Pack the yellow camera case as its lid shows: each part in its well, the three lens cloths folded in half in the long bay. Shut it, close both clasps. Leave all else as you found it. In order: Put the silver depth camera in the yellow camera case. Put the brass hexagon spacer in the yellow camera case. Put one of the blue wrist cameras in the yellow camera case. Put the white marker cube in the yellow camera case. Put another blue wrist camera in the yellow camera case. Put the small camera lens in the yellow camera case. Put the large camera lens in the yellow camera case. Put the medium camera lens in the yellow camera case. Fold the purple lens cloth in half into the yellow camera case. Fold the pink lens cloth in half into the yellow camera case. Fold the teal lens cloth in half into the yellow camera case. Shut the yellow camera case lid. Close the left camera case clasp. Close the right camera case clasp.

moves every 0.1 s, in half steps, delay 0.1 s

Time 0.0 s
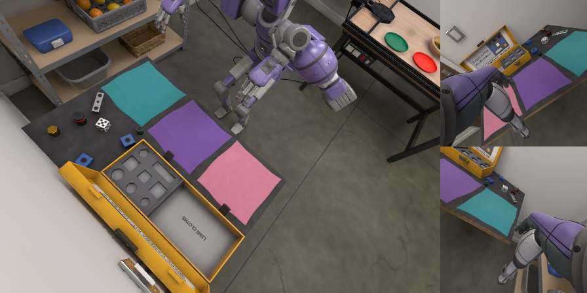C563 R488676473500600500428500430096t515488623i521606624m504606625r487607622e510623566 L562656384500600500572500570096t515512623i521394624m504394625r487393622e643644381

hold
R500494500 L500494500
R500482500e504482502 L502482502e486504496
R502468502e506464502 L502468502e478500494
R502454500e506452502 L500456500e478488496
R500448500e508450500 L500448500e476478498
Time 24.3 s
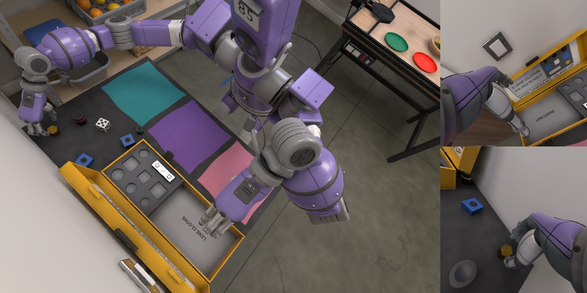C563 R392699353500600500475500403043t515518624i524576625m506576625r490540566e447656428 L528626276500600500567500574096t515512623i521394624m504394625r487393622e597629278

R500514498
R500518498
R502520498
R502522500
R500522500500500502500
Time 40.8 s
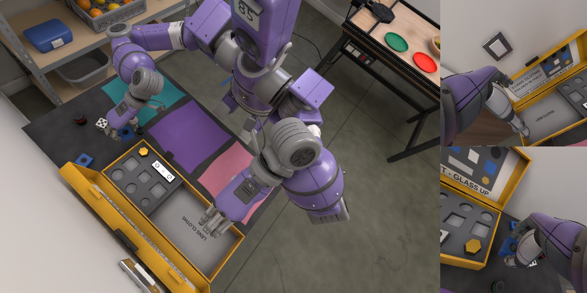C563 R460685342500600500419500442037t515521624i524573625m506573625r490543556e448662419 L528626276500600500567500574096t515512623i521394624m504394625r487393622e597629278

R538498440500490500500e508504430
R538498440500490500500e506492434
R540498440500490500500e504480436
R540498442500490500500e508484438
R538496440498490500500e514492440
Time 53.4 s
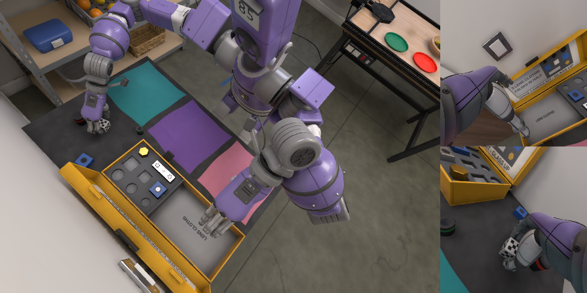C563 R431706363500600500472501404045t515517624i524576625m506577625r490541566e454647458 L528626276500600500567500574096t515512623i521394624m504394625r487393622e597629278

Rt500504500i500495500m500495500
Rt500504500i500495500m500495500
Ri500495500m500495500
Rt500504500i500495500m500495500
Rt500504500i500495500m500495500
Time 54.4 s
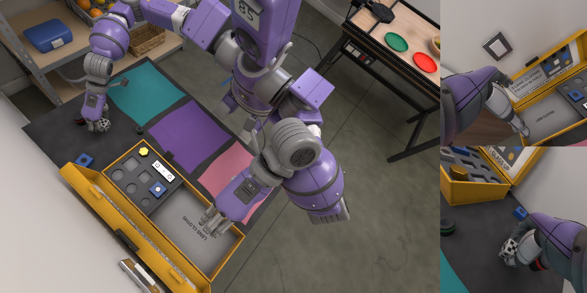C563 R431706363500600500472501404030t515523624i524568625m506568625r490541565e454647458 L528626276500600500567500574096t515512623i521394624m504394625r487393622e597629278

Rt501517496r500500497
Rt502517496i499490498m499491497r500500497
hold
Rr500500497
hold
Rr500501497
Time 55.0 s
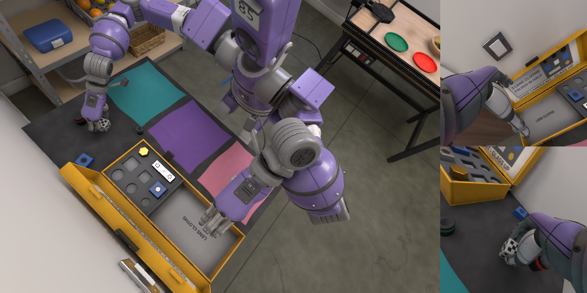C563 R431706363500600500472500404029t515523624i524567626m506567625r490541560e454647458 L528626276500600500567500574096t515512623i521394624m504394625r487393622e597629278

R500494500
R500484498
R502466496r500501498
R504450496
R506440496
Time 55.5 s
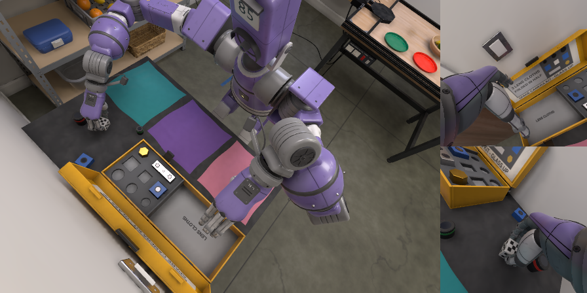C563 R432701362500600500472500404029t515523624i524567626m506567625r490542557e454646458 L528626276500600500567500574096t515512623i521394624m504394625r487393622e597629278

R506434494
R510440490
R516448480500504500500
R526466468500508500500e486502472
R536482456500512500500
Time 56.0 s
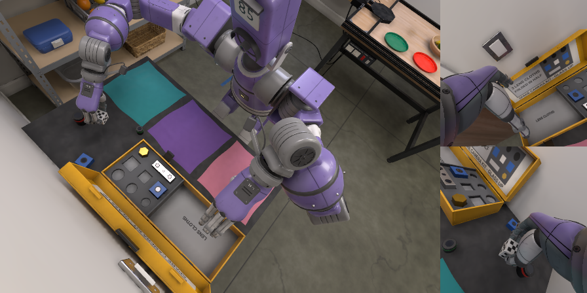C563 R435686359500600500470500404029t515523624i524567626m506567625r490542556e452645455 L528626276500600500567500574096t515512623i521394624m504394625r487393622e597629278

R544492450500514500500
R546498448500514500500
R544498446500514500500
R544498446500516500500
R546496448498516500500
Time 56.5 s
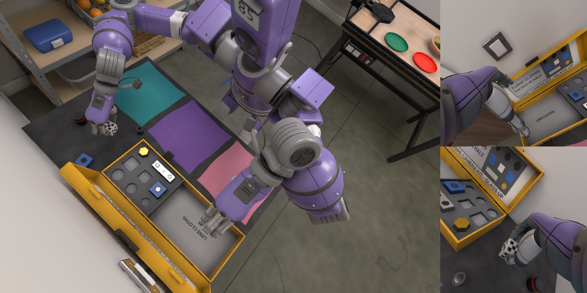C563 R446684346500600501458501409029t515523624i524567626m506567625r490542556e447651439 L528626276500600500567500574096t515512623i521394624m504394625r487393622e597629278

R546498448498514502500
R546498446500514502500
R546498446500514500500
R544498446500514500500e500510418
R544498448500516500500t502518496m500493498r500501500
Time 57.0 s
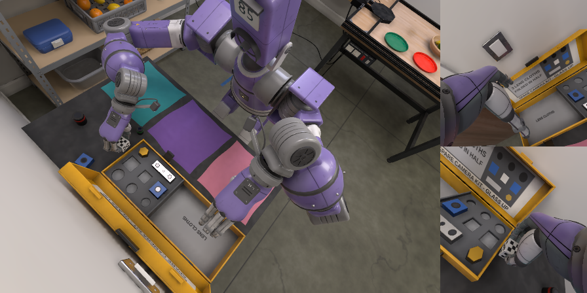C563 R459683331500600500446500416029t515523624i524567626m506567625r490542556e446657418 L528626276500600500567500574096t515512623i521394624m504394625r487393622e597629278

R546498448500516500500
R546498448500514500500
R544500448500512500500
R544508448500510500500
R538520456500506500500
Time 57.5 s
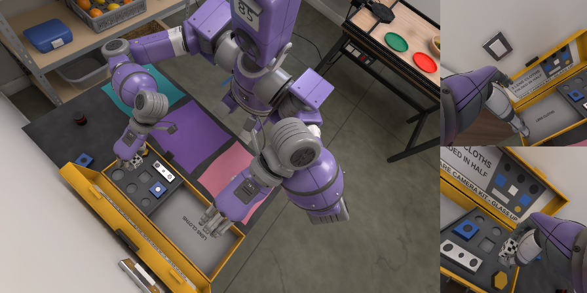C563 R470683319500600500436500423029t515523624i524567626m506567625r490543556e450659400 L528626276500600500567500574096t515512623i521394624m504394625r487393622e597629278

R528530468
R518536482e512512486
R508534492
R502522498498500500500
hold
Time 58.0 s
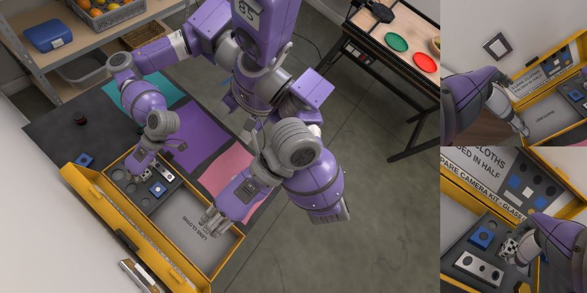C563 R476691311500600500434500425029t515523624i524567626m506567625r490543556e454663392 L528626276500600500567500574096t515512623i521394624m504394625r487393622e597629278

R500502500
R500500500
hold
R498500500
R496502496
R496504496
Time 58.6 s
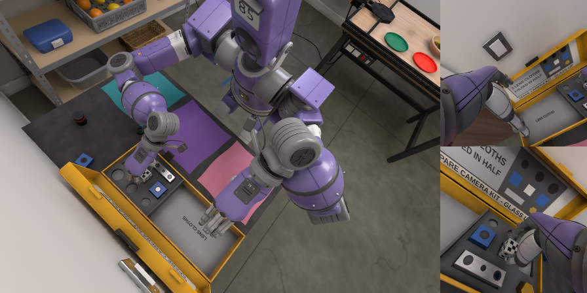C563 R476692311500600500434500425029t515523624i524567626m506567625r490543556e454663393 L528626276500600500567500574096t515512623i521394624m504394625r487393622e597629278

R500506498
R500506500
R500504500
R500504500
R500506500
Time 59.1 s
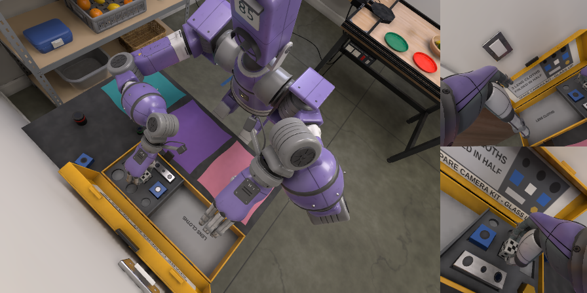C563 R476693311500600499434500425029t515523625i524567626m506567625r490543556e454664393 L528626276500600500567500574096t515512623i521394624m504394625r487393622e597629278

R498508500
R498506500
R500506500
R500506500
R500506500
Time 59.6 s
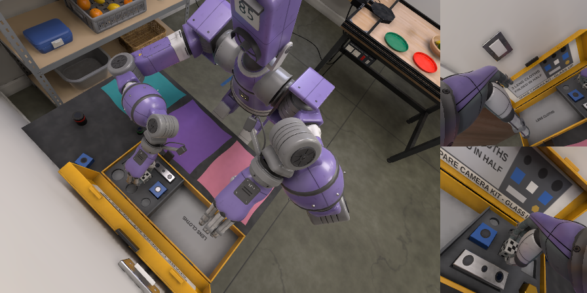C563 R476695311500600500434500425029t515523625i524567626m506567625r490543556e454664393 L528626276500600500567500574096t515512623i521394624m504394625r487393622e597629278

R500506500
R500506500
R500508500
R500500500
hold
hold
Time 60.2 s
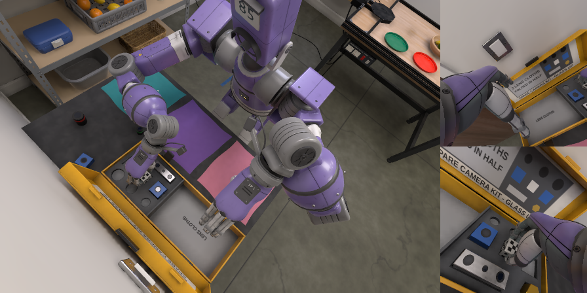C563 R476695311500600500434500425029t515523625i524567626m506567625r490543556e455665393 L528626276500600500567500574096t515512623i521394624m504394625r487393622e597629278

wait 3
Rt502511498i499494499m500495499
Rt500502500i500499500m500499500
Rt500499500i500501500m500501500
Rt500499500i500501500m500502500
Rt500498500i500502500m500502500
Rt500498500i500503500m500503500
Rt500493500i500508500m500507500r500499503
Rt500492500i500510500m500510500r500499505
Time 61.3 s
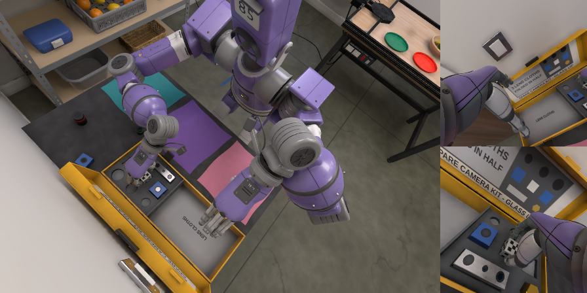C563 R476695311500600500434500425036t515520625i524571626m507571626r490543556e455665393 L528626276500600500567500574096t515512623i521394624m504394625r487393622e597629278

Rt500495500r500499505
Rr500499505
Rr500499504
Rr500498504
hold
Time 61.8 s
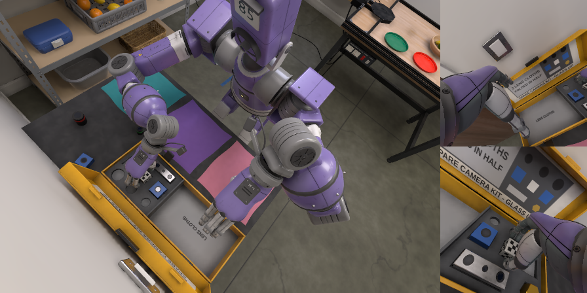C563 R476695311500600500434500425051t515514625i524580626m507580626r490541564e455665393 L528626276500600500567500574096t515512623i521394624m504394625r487393622e597629278

hold
R500488500
R500476502
R498464502
R492456506
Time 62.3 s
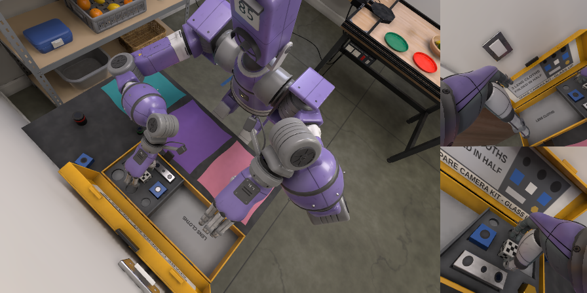C563 R476693311500600499434500425052t515514625i524580626m507580626r490540566e454664393 L528626276500600500567500574096t515512623i521394624m504394625r487393622e597629278

R482460512500498500500
R472470522500496500500
R460484532502492500500
R452494538502492500500
R450500542500492500500e480490566
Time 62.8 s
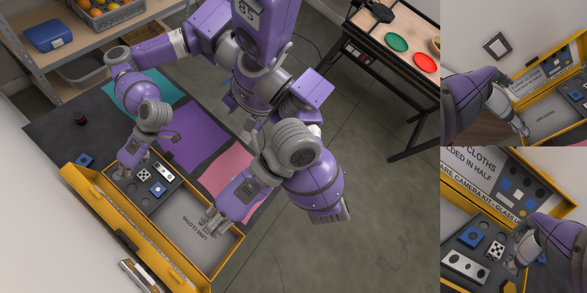C563 R469684316500600500437500422052t515514625i524580626m507580626r490540566e450659401 L528626276500600500567500574096t515512623i521394624m504394625r487393622e597629278

R448500542500492500500e482488570
R448500542500492500500e488488564
R448500542500492500500e490490566
R448502542500492500500e494490564
R448502540500492500500e496486562
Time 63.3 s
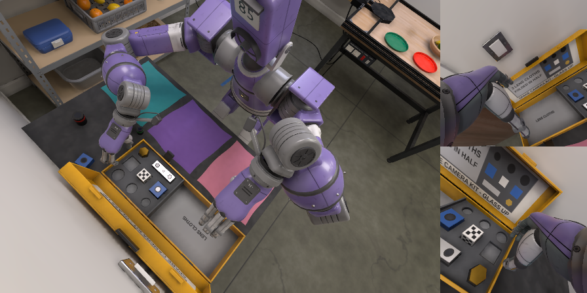C563 R455684327500600500443500418052t515514625i524580626m507580626r490540566e446656419 L528626276500600500567500574096t515512623i521394624m504394625r487393622e597629278

R448504530500494500500e498488552
R444510520500494500500e500492538
R444516504500494500500e502500518
R444520492500494500500
R444524482500494500500
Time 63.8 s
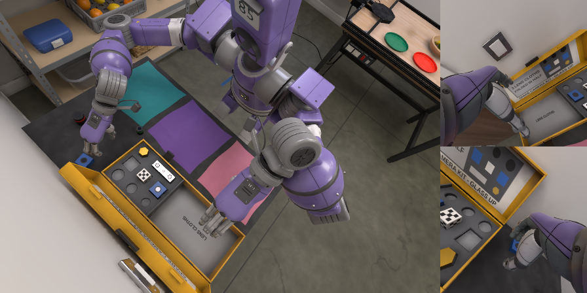C563 R440687333500600500448500414052t515514625i524580626m507580626r490540566e446655427 L528626276500600500567500574096t515512623i521394624m504394625r487393622e597629278

R444528480500494500500
R446530480500496500500
R450532480500496500500
R460534482
R472538486500498502500
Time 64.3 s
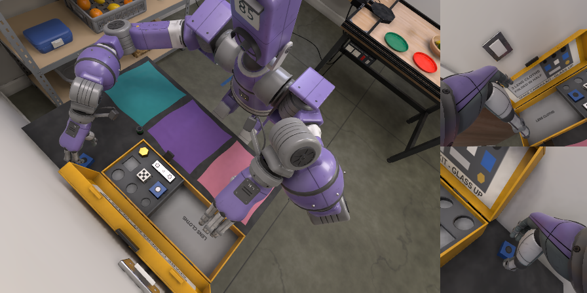C563 R426694327501600501453501412052t515514625i524580626m507580626r490540566e447658422 L528626276500600500567500574096t515512623i521394624m504394625r487393622e597629278

R484536492
R492528496
R498516498
hold
hold
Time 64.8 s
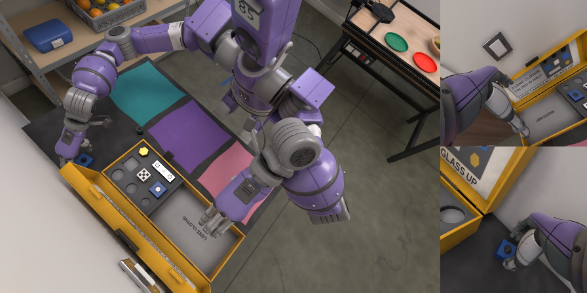C563 R423702326500600501453501412052t515514625i524580626m507580626r490540566e448660420 L528626276500600500567500574096t515512623i521394624m504394625r487393622e597629278

hold
R498502500
R498506498498500500500
R500512498
R500516498
R500520500500500498500
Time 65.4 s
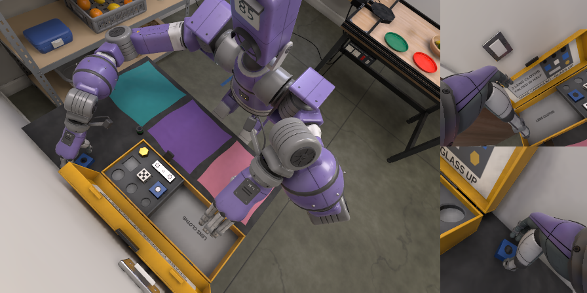C563 R423703325500600500453500412052t515514625i524580626m507580626r490540566e448661420 L528626276500600500567500574096t515512623i521394624m504394625r487393622e597629278

R502518500
R502514500
R500508500
hold
R500502500
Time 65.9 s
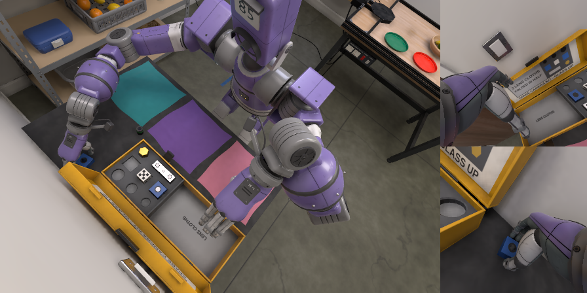C563 R423707325501600500453500412052t515514625i524580626m507580626r490540566e449662420 L528626276500600500567500574096t515512623i521394624m504394625r487393622e597629278

hold
hold
Rt500503500i500496500m500496500
Rt500505500i500494500m500494500
Ri500494499
Rt500505499i500493499m500494499
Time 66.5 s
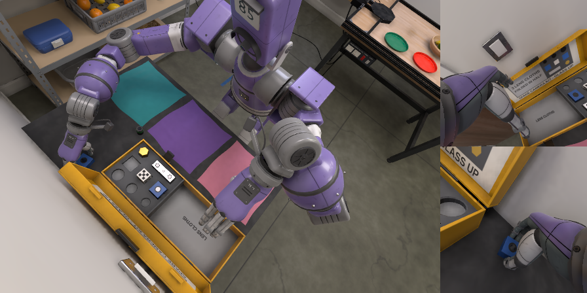C563 R423707325501600500453500412044t515517625i524576626m507576626r490540566e449663420 L528626276500600500567500574096t515512623i521394624m504394625r487393622e597629278

Rt500505500i500494500m500494500
Rt500500499i499500500m500494500
Rt501505499i499499499m500499499
Rt501512498i499496499m499497498r500501498
Rt501519496i499492498m499494497r500500497
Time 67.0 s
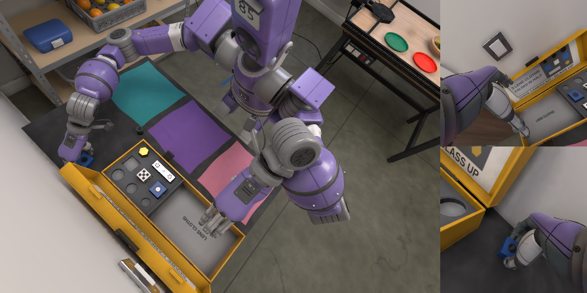C563 R423707325501600500453500412039t515519624i524572625m507572625r490540565e449663420 L528626276500600500567500574096t515512623i521394624m504394625r487393622e597629278

Rm499492498
Rt501517497i499491499m500491498r500500497
Rr500500497
Rm500491497
Rr500500497
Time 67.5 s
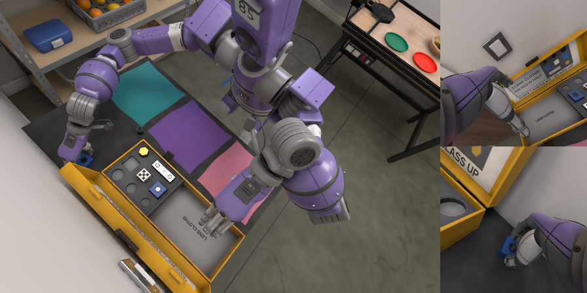C563 R423707325501600500453500412037t515520624i523572626m506572626r490540560e449663420 L528626276500600500567500574096t515512623i521394624m504394625r487393622e597629278

hold
R500498500
R500490500r500501498
R502478502
R506464504
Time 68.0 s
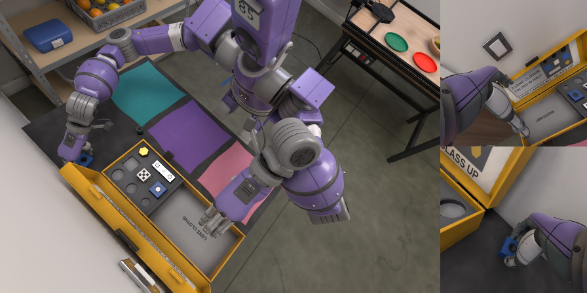C563 R423705325501600500453500412037t515520624i523572626m506572625r490541557e448662421 L528626276500600500567500574096t515512623i521394624m504394625r487393622e597629278

R514452508500502500500m500492498r500501499
R526454514500506500500
R538460520500508500500e494480522
R546466522500508500500r499501499
R550468524500510500500
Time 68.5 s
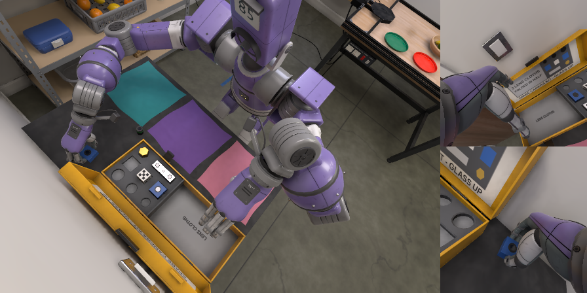C563 R429695329500600499449500414037t515520624i523572626m507572625r490542556e447658424 L528626276500600500567500574096t515512623i521394624m504394625r487393622e597629278

R550470526502510500500
R552470524502510500500
R552470520500510500500
R552474510500510500500
R552484494502510500500
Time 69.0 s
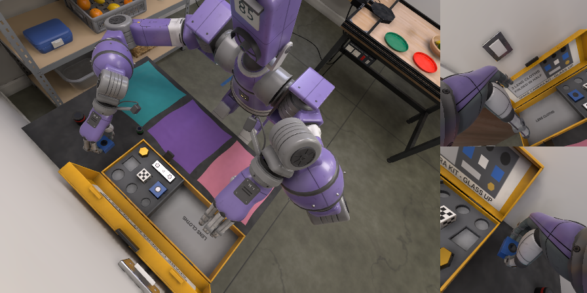C563 R443687335499600499441499419037t515520624i523572626m507572625r489543555e447656428 L528626276500600500567500574096t515512623i521394624m504394625r487393622e597629278

R552492474502508500500
R552496464500506498500
R552498462500506498500
R550502462500506500500e506506438
R546508464500506500500e508506444
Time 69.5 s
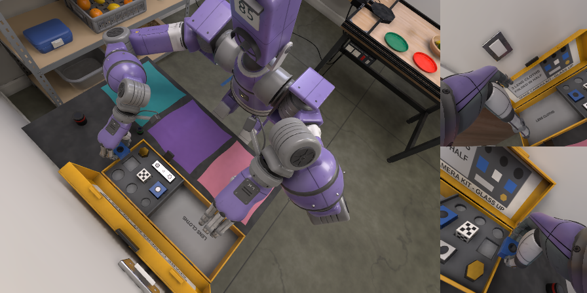C563 R458685327500600500435500424037t515520624i523572626m507572626r489543555e447659413 L528626276500600500567500574096t515512623i521394624m504394625r487393622e597629278

R534522472500504500500
R522536482
R508536492
R502528498
R500516500
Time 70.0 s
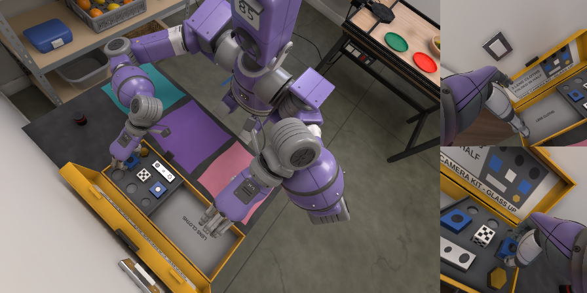C563 R464692322500600500434500425037t515520624i523572626m507572626r489543555e450663408 L528626276500600500567500574096t515512623i521394624m504394625r487393622e597629278

hold
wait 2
R498500500500502500500
R496502498
R496504498
R498504498
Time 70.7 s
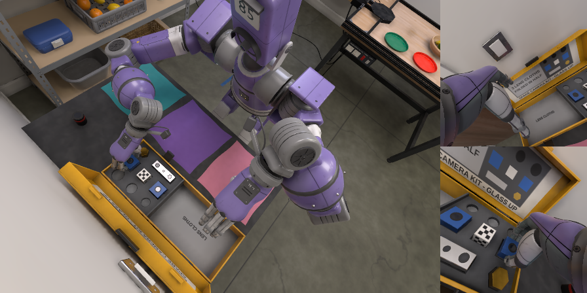C563 R463693322500600500433500426037t515520624i523572626m507572626r489543555e450663408 L528626276500600500567500574096t515512623i521394624m504394625r487393622e597629278

R500504500
R500506500
R500506500
R500506500
R500506500
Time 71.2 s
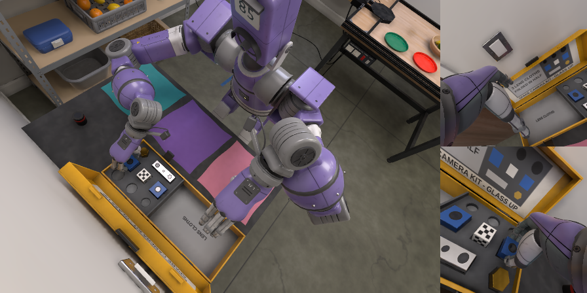C563 R463695322500600500433500426037t515520624i523572626m507572626r489543555e450664409 L528626276500600500567500574096t515512623i521394624m504394625r487393622e597629278

R500506500
R500506500
R500506500
R500506500
R498506500
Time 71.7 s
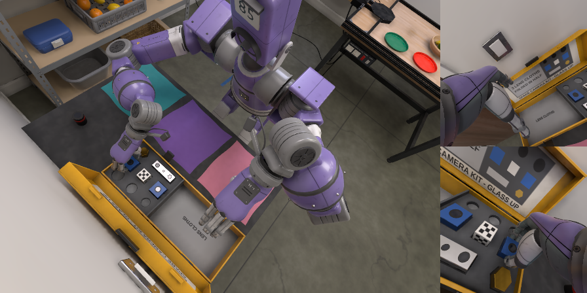C563 R463696322500600500433500426037t515520624i523572626m507572626r489543555e450665409 L528626276500600500567500574096t515512623i521394624m504394625r487393622e597629278

R498506500
R500500500
hold
hold
hold
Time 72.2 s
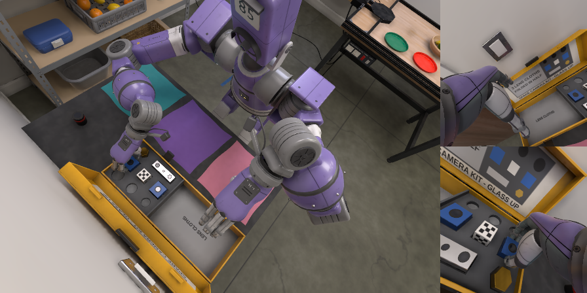C563 R463696322500600500433500426037t515520624i523572626m507572626r489543555e450665409 L528626276500600500567500574096t515512623i521394624m504394625r487393622e597629278

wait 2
Rt500511498i500494498m500495498
Rt500503500i500499500m500499500
Rt500499500i500501500m500501500
Rt500499500i500502500m500501500
Rt500498500i500502500m500502500
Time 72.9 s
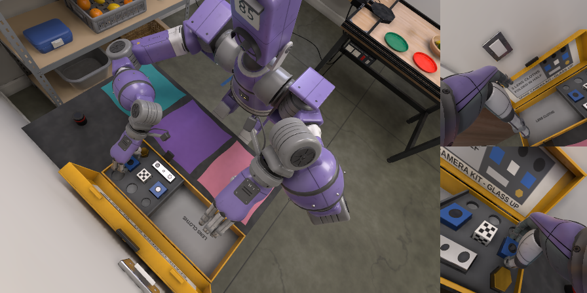C563 R463696322500600500433500426040t515518625i524573626m507573626r489543555e450665409 L528626276500600500567500574096t515512623i521394624m504394625r487393622e597629278

Rt500498500i500503500m500503500
Rt500494500i500507500m500508500r500499503
Rt500495500i500506500m500508500r501498506
Rt500498500m499507500r501497507
Ri500501500r501498506
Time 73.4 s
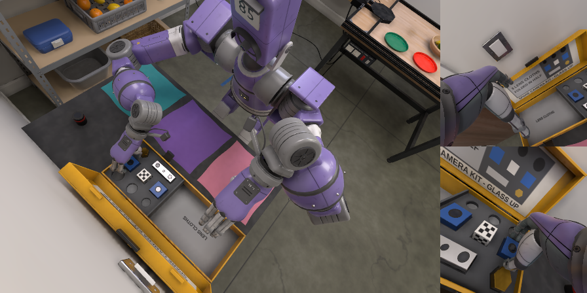C563 R463696322500600500433500426053t515513625i524580626m507581625r490541561e450665409 L528626276500600500567500574096t515512623i521394624m504394625r487393622e597629278

Rm500501500r500500505
Rm500498500
hold
Rr500500501
Rm500499500
R500498500
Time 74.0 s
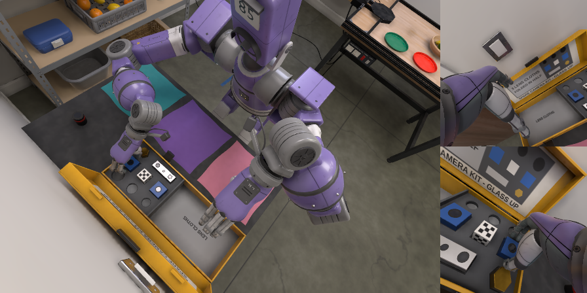C563 R463696322500600500433500426052t515513625i524580626m506581625r490540566e450665409 L528626276500600500567500574096t515512623i521394624m504394625r487393622e597629278

R500488500
R500476500
R500466504
R500462510500496500500t500504500i500496500m500496500
R500464520500492500500t500505500i500495500m500495500
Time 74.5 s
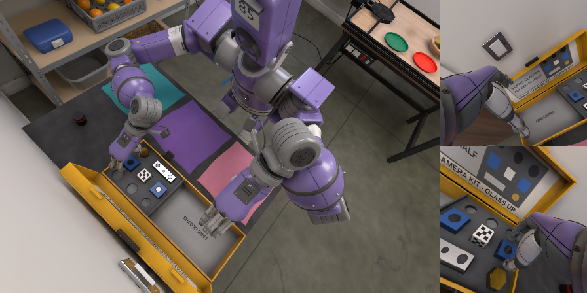C563 R463690323500600500434500425051t515514625i524579626m506580625r490540566e449662408 L528626276500600500567500574096t515512623i521394624m504394625r487393622e597629278

R500474532500490500500i500495500m500495500
R502484544500486500500t500501500i500499500m500499500
R502494552500482500500t501506499i500497499m500497499r500500499
R502498556500480500500t500502500i500499500m500499500r500499500
R502500558502480500500t501505499i500496499m500497499r500500499
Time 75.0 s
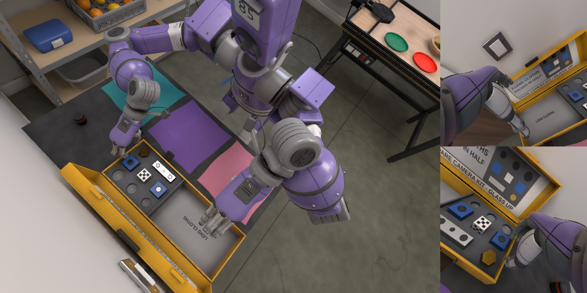C563 R463686335499600499445499416039t515521624i524574625m506574625r490540566e447659422 L528626276500600500567500574096t515512623i521394624m504394625r487393622e597629278

R502502560502480500500t500499500i500500501m500500501r500500501
R500500560500480498500
R500500558500482498500i500501500m500501500
R502502558500480500500
R504508554500480500500
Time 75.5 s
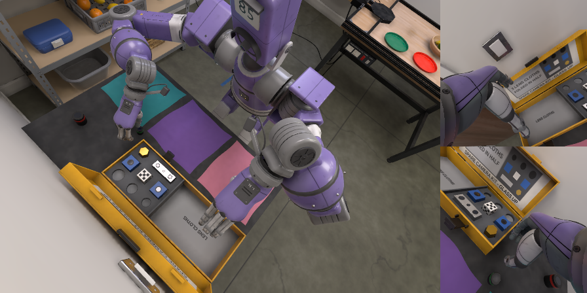C563 R464686351499600500461499408039t515520624i524573625m506574625r490540567e449652444 L528626276500600500567500574096t515512623i521394624m504394625r487393622e597629278

R504514548500480498500
R504526538502482498500
R504538526502484500500
R504546516500488500500
R504546508
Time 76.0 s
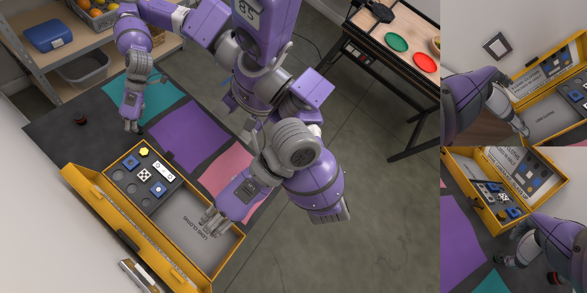C563 R465693360500600500476500403039t515520624i524573625m506574625r490540567e453647456 L528626276500600500567500574096t515512623i521394624m504394625r487393622e597629278

R502538504500498500500
R500524500
R500512500
R500504500
hold
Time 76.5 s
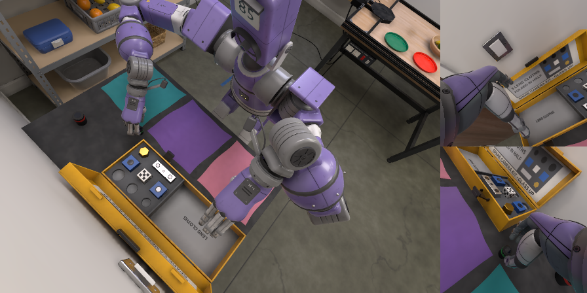C563 R465700360500600500477500403039t515520624i524573625m506574625r490540567e454648458 L528626276500600500567500574096t515512623i521394624m504394625r487393622e597629278

hold
R500502498
R500506498
R500510498
R498514498
R500516500
R500518500
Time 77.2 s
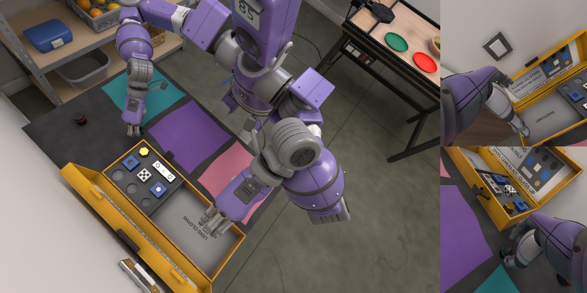C563 R465702360500600500477500403039t515520624i524573625m506574625r490540567e454649457 L528626276500600500567500574096t515512623i521394624m504394625r487393622e597629278

R500516498
R500516498
R500512500
R500508500
hold
